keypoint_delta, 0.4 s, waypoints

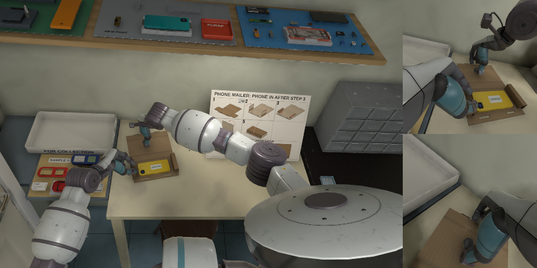R -132 1120 915, -6 99 -14, -29 12 95, 29, tips 24 24 133, 24 93 134, 9 54 93. L -157 1076 730, 67 71 20, 30 -1 -95, 6, tips 24 -39 153, 24 -77 154, 9 -54 88. Base. Camera 1122, 8 75 65, 99 -11 0

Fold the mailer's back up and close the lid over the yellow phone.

R500497497498501506501499497t500500500i499497499m500500500 L501507501500500498500501498t497500500i499501500m500500500 B500500500
